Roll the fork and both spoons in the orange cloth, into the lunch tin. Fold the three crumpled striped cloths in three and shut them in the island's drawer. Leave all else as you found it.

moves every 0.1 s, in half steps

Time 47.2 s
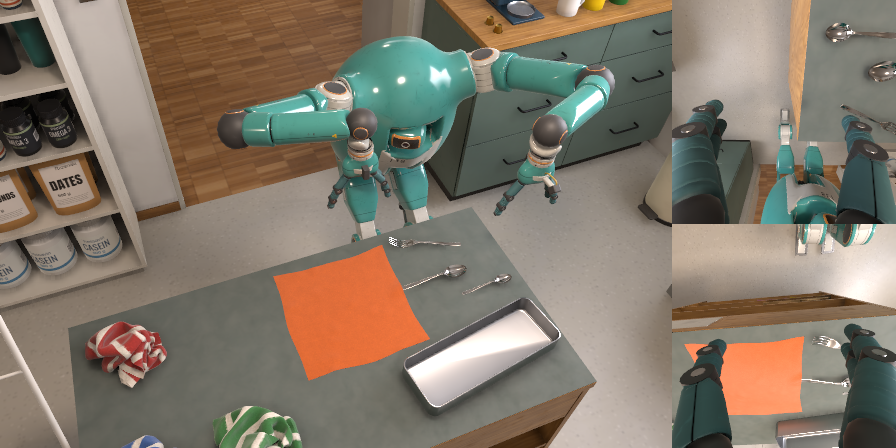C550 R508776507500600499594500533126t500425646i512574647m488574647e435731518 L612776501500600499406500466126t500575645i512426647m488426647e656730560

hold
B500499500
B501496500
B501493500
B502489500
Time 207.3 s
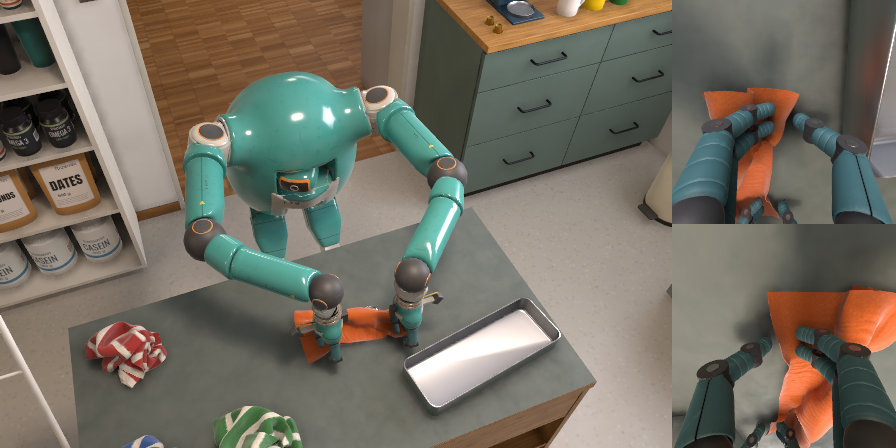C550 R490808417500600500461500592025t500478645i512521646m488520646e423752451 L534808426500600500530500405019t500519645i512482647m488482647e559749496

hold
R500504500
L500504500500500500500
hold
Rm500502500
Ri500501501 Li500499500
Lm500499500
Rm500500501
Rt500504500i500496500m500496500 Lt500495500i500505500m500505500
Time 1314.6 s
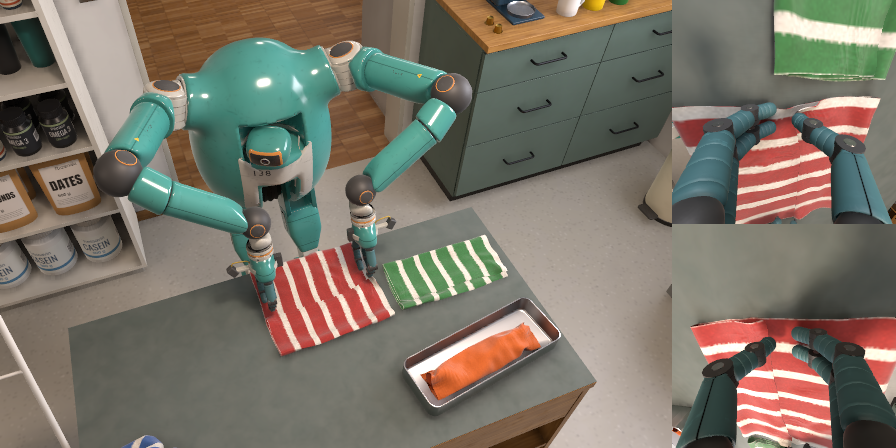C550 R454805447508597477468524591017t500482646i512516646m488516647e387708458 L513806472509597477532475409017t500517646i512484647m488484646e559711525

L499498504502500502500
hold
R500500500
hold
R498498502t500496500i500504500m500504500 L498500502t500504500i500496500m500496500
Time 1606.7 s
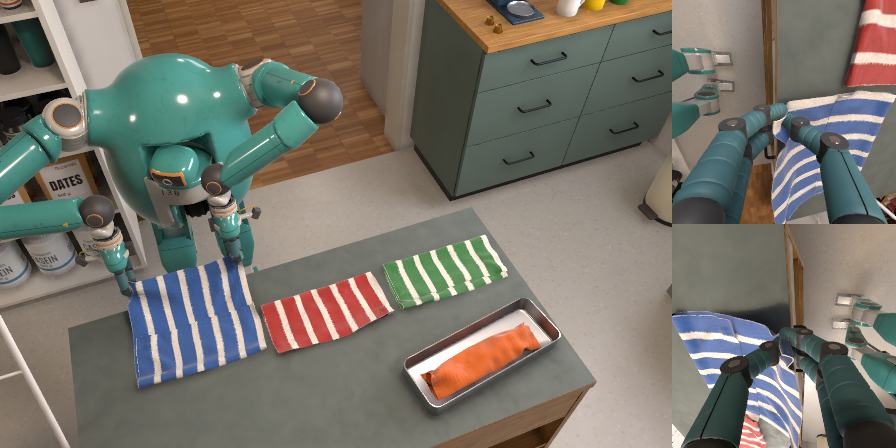C550 R371794447507598481468520592000t500497646i512503646m488504648e292736453 L431794471507598481533480408000t500504646i512495647m488497647e486693495

R505470483507500503500 L507470482507500503500
R508472476507500503500 L509472474506500501500
R510474468 L510474468506500501500
R514476465504500501500 L512476465507500503500e506492509
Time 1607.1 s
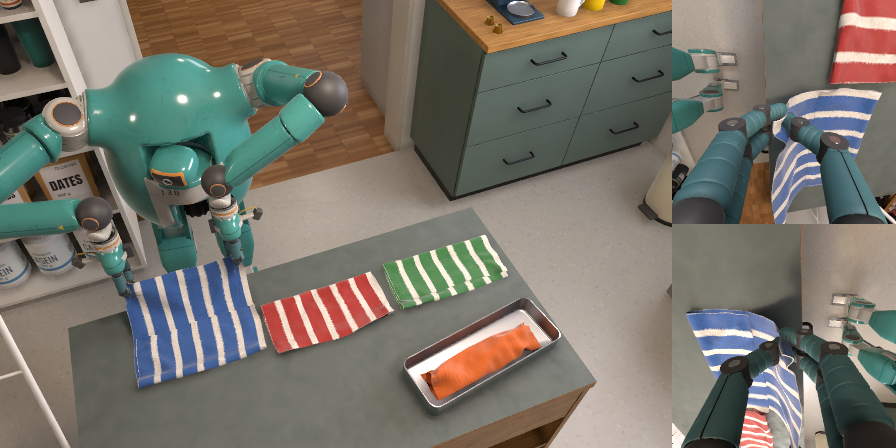C550 R373787441505599486467515593000t500497646i512503646m488504648e295732451 L434787464505599487533486407000t500504646i512495647m488497647e489690499

R512480465507500503500 L512480465505500503500
R512482465507500503500 L512482465504500501500
R512486465506500501500 L512486467506500501500
R512488465506500501500 L512488465507500503500
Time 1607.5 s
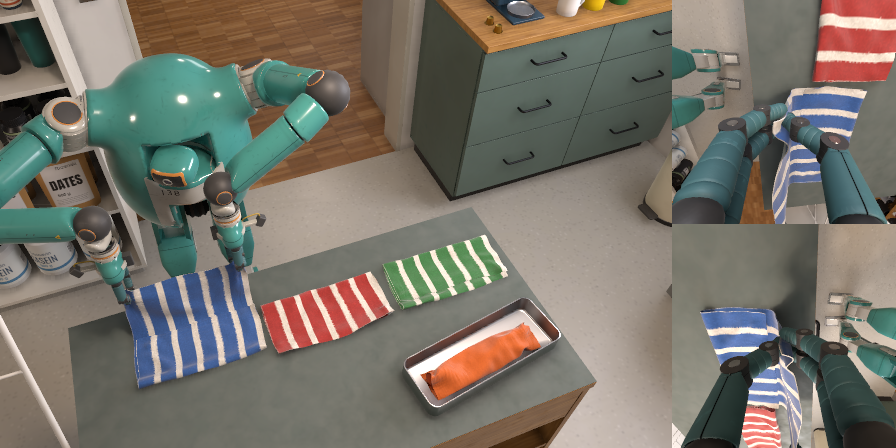C550 R376784434504600491467510594000t500497646i512503646m488504648e298732449 L436784458504599490533490406000t500504646i512495647m488497647e490691499

R512488465507500503500 L514488465507500503500
R513490463507500503500 L513490463507500503500
R513494463505500503500 L512494465507500503500
R508498478502500502500 L506498478
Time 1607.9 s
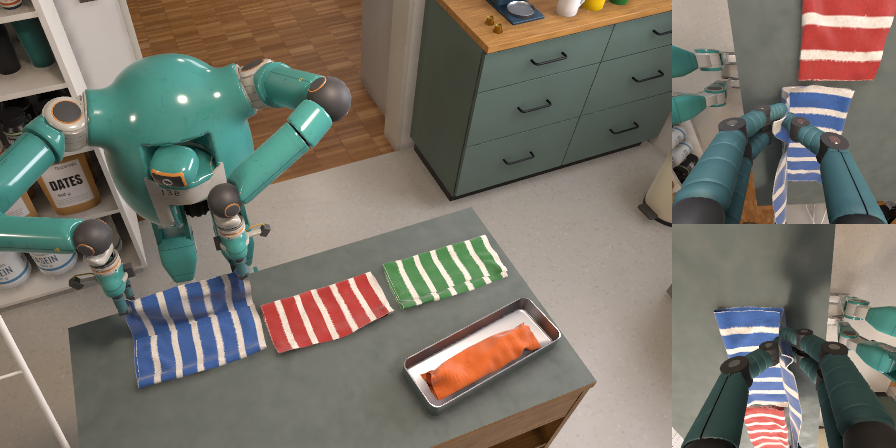C550 R378782427502600495467505594000t500497646i512503646m488504648e304731447 L439782450501600496533495406000t500504646i512495646m488497647e490694498

R503500493 L502500491
hold
hold
hold
hold
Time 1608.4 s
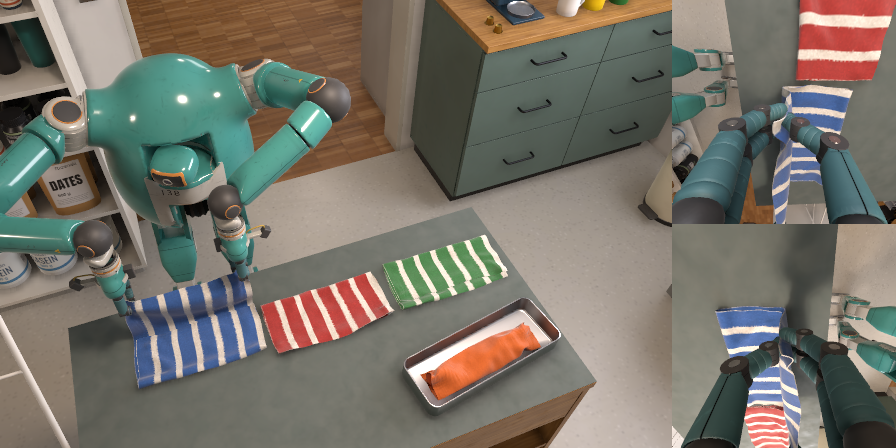C550 R378782426502600495467505594000t500497646i512503646m488504648e305731446 L439782450502600495533495406000t500504646i512495646m488497647e490694497

hold
R504502487504500501500 L504500489502500502500
R508504476507500503500 L508502476506500501500
R511504471507500503500 L511506471509500502500
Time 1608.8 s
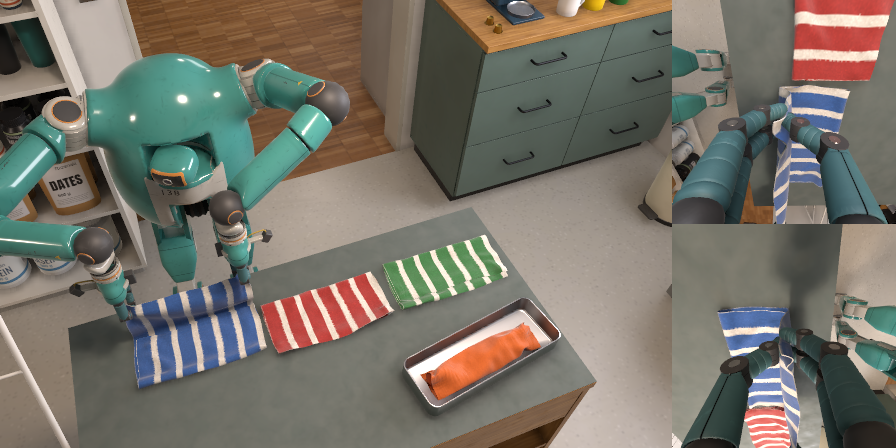C550 R380783422500600499467501594000t500497646i512503646m488504648e308732445 L440783446500600499533499406000t500504646i512495646m488497647e490697496

R509504472507500503500 L511506471507500503500
R509504472507500503500 L509504472507502503500
R509504474507498503500 L509504472507502503500
R509506472507498503500 L511506471506500501500
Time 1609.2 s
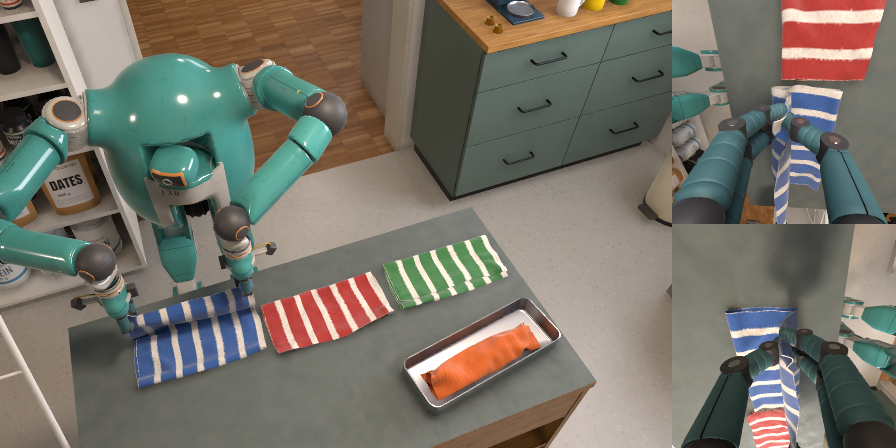C550 R381784417498600504466496594000t500497646i512503646m488504648e313733444 L442784441499600504533504406000t500504646i512495646m488497647e488700493

R509506474507500503500 L509506474506500501500
R507502484 L505502485
hold
R498500500
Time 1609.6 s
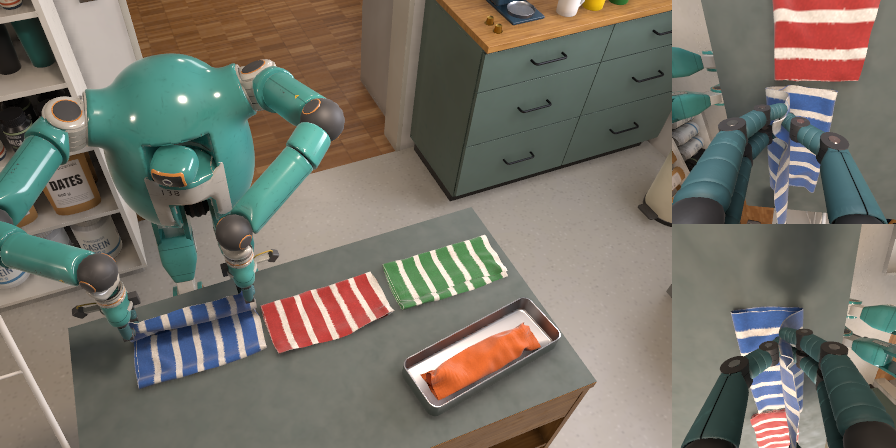C550 R383784414498600506466493594000t500497646i512503646m488504648e316733443 L443784438498600506533507406000t500504646i512496646m488497647e487703491

L500500500
hold
hold
hold
hold
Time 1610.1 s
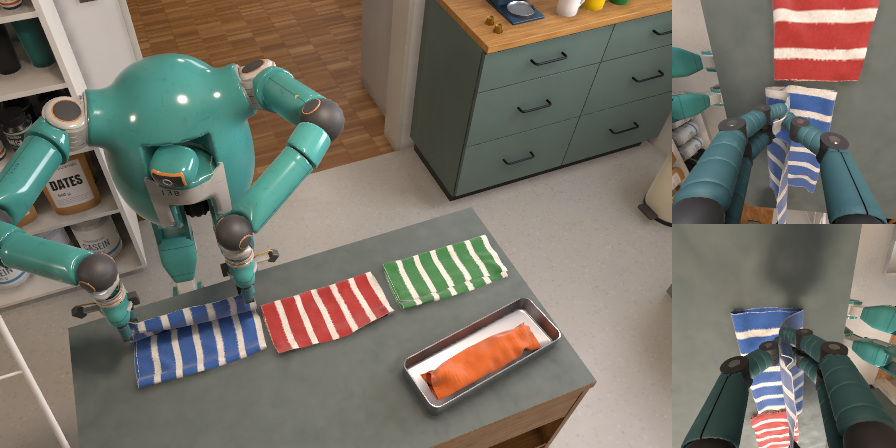C550 R382784414498600506466493594000t500497646i512503646m488504648e316733443 L443784438498600506533506406000t500504646i512495646m488497647e487703491

R504506489504500501500 L502506491504500501500
R508514480507500503500 L506514480507500503500
R510520476507500503500 L510520476507498503500
R508518476506500501500 L510518476507498503500
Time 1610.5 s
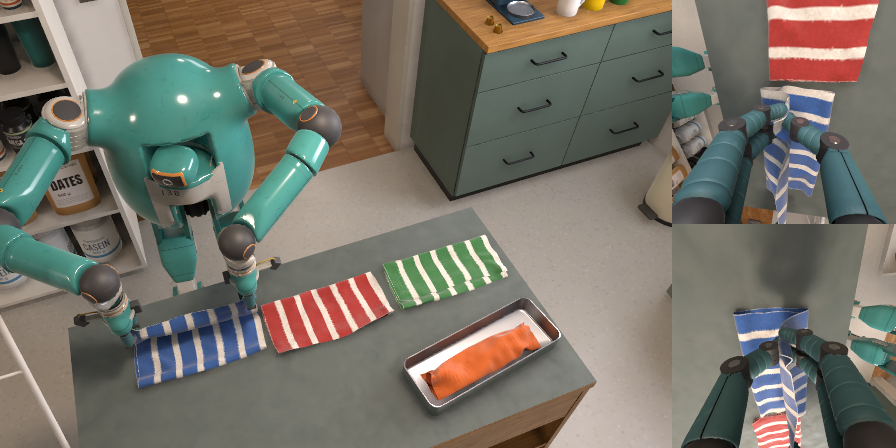C550 R384787410496599511467489594000t500497646i512503646m488504648e322735442 L445787434496599511533511406000t500504646i512496646m488497647e484708488

R508516478506500501500 L508516476507500503500
R508516478507500503500 L506518476507500503500
R508516476507500503500 L508518478506500501500
R508516478505502503500 L508516478504500501500
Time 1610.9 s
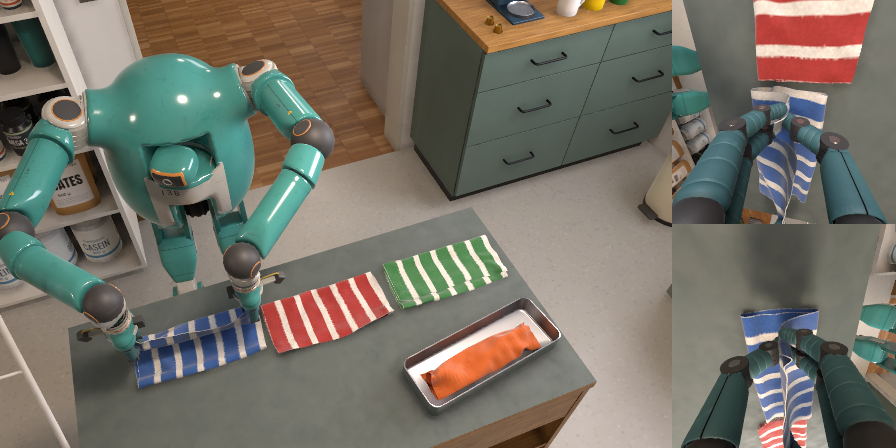C550 R385791405495599516467483593000t500497646i512503646m488504648e330736441 L446791429495599516533517407000t500504646i512496646m488497647e480714485

R506510487502502502500 L506508487502500502500
hold
hold
hold
